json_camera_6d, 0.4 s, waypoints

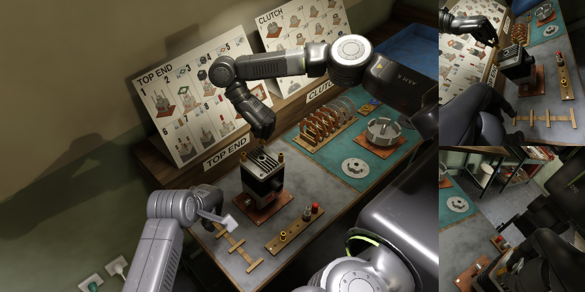R 123 -31 965, 9 69 72, 82 35 -44, 1, tips 15 36 124, 16 58 126, 7 45 62, -10 43 56, -22 42 51. L -12 176 798, 10 69 72, -37 70 -61, 13, tips 15 -27 124, 15 -67 126, 7 -43 74, -10 -40 66, -21 -39 60. Base. Camera 1787, -10 -69 -72
{"right": {"position": [0.123, -0.031, 0.965], "rotation": [0.560, -0.636, 0.530, 0.823, 0.355, -0.444], "gripper": 0.001, "thumb": [0.015, 0.036, 0.124], "index": [0.016, 0.058, 0.126], "middle": [0.007, 0.045, 0.062], "ring": [-0.010, 0.043, 0.056], "little": [-0.022, 0.042, 0.051]}, "left": {"position": [-0.012, 0.176, 0.798], "rotation": [0.924, 0.202, -0.326, -0.369, 0.698, -0.614], "gripper": 0.013, "thumb": [0.015, -0.027, 0.124], "index": [0.015, -0.067, 0.126], "middle": [0.007, -0.043, 0.074], "ring": [-0.010, -0.040, 0.066], "little": [-0.021, -0.039, 0.060]}, "base": [0.000, 0.000, 0.000]}

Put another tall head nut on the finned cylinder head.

{"right": {"position": [0.122, -0.028, 0.966], "rotation": [0.554, -0.641, 0.531, 0.828, 0.355, -0.434], "gripper": 0.000, "thumb": [0.017, 0.050, 0.119], "index": [0.019, 0.044, 0.121], "middle": [0.007, 0.045, 0.062], "ring": [-0.010, 0.042, 0.056], "little": [-0.021, 0.042, 0.051]}, "left": {"position": [-0.012, 0.177, 0.797], "rotation": [0.924, 0.201, -0.326, -0.368, 0.699, -0.613], "gripper": 0.013, "thumb": [0.015, -0.028, 0.124], "index": [0.015, -0.066, 0.126], "middle": [0.007, -0.043, 0.075], "ring": [-0.010, -0.040, 0.066], "little": [-0.021, -0.039, 0.060]}, "base": [0.000, 0.000, 0.000]}
